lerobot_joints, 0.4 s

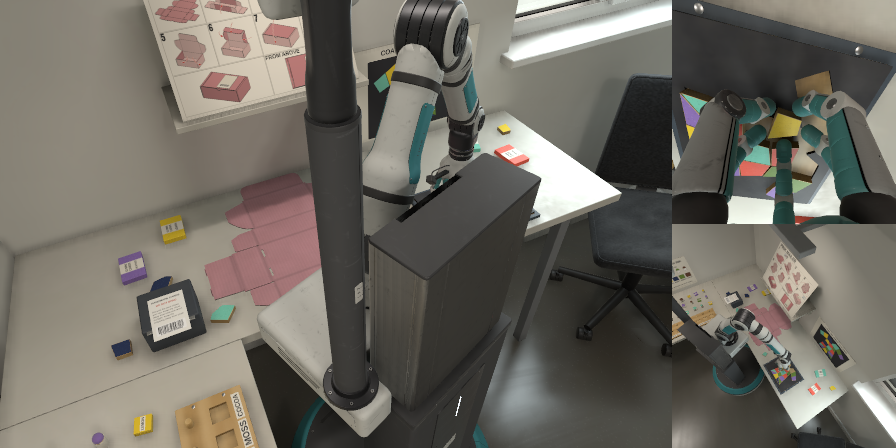R joints 75 26 118 0 37 -13, 182 -443 834, 0 0 -100, 48 -88 0, 39, tips 0 -28 147, 26 -8 147, 16 22 147, -16 23 146, -27 -9 147. Torso joints 619. Base. Camera -348 437 1688, 56 -48 -68, -69 -72 -6
{"j1.pos": 74.6, "j2.pos": 25.6, "j3.pos": 117.9, "j4.pos": 0.2, "j5.pos": 36.7, "j6.pos": -13.1, "grip.pos": 25, "thumb_x.pos": 0.0, "thumb_y.pos": -27.5, "thumb_z.pos": 147.0, "index_x.pos": 26.2, "index_y.pos": -8.4, "index_z.pos": 146.7, "middle_x.pos": 16.2, "middle_y.pos": 22.1, "middle_z.pos": 147.0, "ring_x.pos": -16.4, "ring_y.pos": 22.5, "ring_z.pos": 146.2, "little_x.pos": -26.9, "little_y.pos": -8.7, "little_z.pos": 147.2, "t1.pos": 618.6, "forward.pos": 0.0, "left.pos": 0.0, "turn_left.pos": 0.0}

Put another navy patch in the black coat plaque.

{"j1.pos": 74.5, "j2.pos": 25.5, "j3.pos": 118.2, "j4.pos": 0.2, "j5.pos": 36.5, "j6.pos": -13.1, "grip.pos": 25, "thumb_x.pos": 0.0, "thumb_y.pos": -27.8, "thumb_z.pos": 147.1, "index_x.pos": 26.3, "index_y.pos": -8.5, "index_z.pos": 146.6, "middle_x.pos": 16.0, "middle_y.pos": 22.0, "middle_z.pos": 147.0, "ring_x.pos": -16.5, "ring_y.pos": 22.6, "ring_z.pos": 146.1, "little_x.pos": -26.7, "little_y.pos": -9.0, "little_z.pos": 147.2, "t1.pos": 618.6, "forward.pos": 0.0, "left.pos": 0.0, "turn_left.pos": 0.0}
